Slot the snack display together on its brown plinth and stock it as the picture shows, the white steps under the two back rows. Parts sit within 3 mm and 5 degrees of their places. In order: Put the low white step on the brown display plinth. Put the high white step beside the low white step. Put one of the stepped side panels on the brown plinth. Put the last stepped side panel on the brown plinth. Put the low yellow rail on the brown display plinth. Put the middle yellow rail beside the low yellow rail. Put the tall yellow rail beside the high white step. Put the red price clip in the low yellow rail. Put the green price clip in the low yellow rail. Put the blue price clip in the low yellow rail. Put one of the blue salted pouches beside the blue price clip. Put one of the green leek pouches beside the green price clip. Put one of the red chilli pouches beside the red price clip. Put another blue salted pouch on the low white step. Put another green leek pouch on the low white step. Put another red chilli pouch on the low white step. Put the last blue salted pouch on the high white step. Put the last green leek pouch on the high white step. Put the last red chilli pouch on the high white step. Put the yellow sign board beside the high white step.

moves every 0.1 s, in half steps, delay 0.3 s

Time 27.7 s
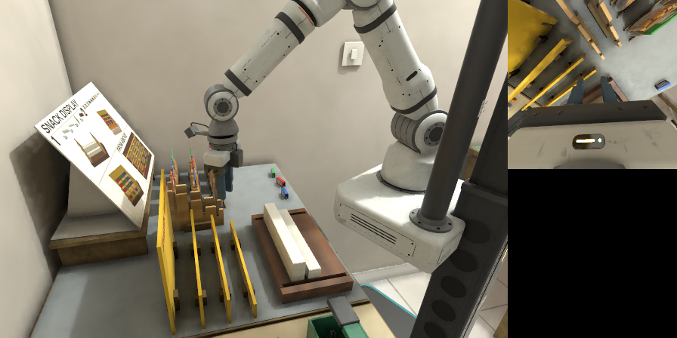C527 R483601421501600500532500595031e553484436

R472496520500462500500
R474496519500462500506
R477498517500464500500
R476500520500466500500
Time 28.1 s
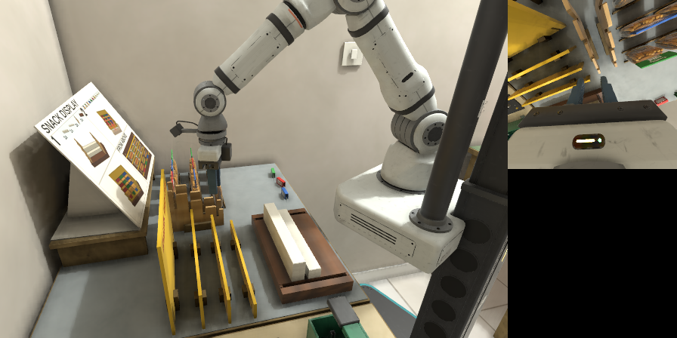C527 R475600427501600500502500600027e549487439

R458498533500476500500
R443500543500488500500
R447506538
R465512525
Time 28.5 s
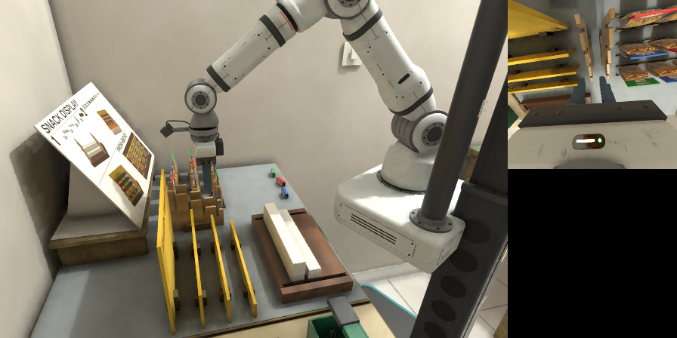C527 R469600432501600499478501598027e545490441

R484508512
hold
hold
hold
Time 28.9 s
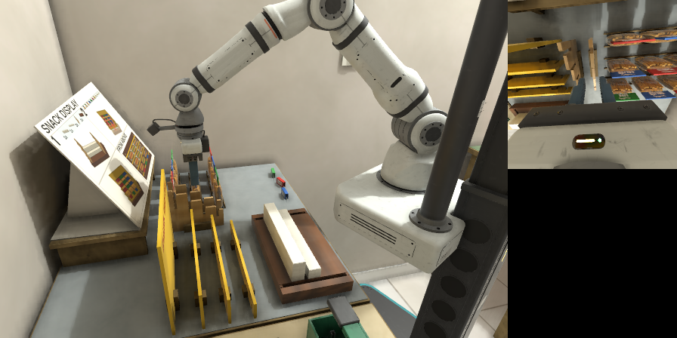C527 R461602437501600499477501597027e540495443

R500500500
R500502500
R500518500
R500536500
R500548500503500501500
